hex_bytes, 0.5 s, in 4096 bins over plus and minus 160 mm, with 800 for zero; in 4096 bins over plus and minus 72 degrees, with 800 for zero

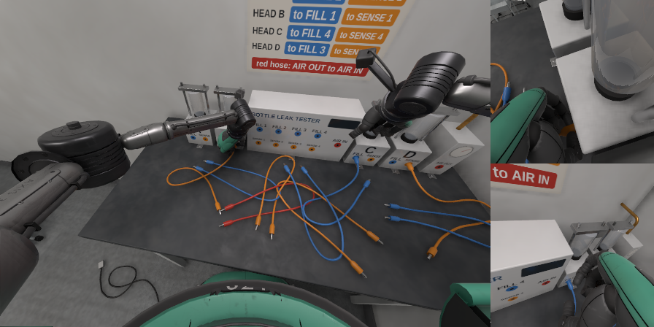R 305 299 351, -15 96 22, 82 0 57, 13, tips 18 27 107, 17 67 108, 7 43 74, -10 40 66, -21 40 59. L -35 475 470, 35 89 30, 94 -34 -8, 1, tips 16 -35 105, 18 -57 107, 7 -46 62, -10 -43 56, -22 -42 51. Base. Head 0 47. Camera 1350, 0 78 63, 100 0 0

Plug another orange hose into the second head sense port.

800800800800800800DCB8008008008008008008008008008008008008008008007767D87C1800800800FFF8008008008008008008008008008008008008008008008047FC7FF800800
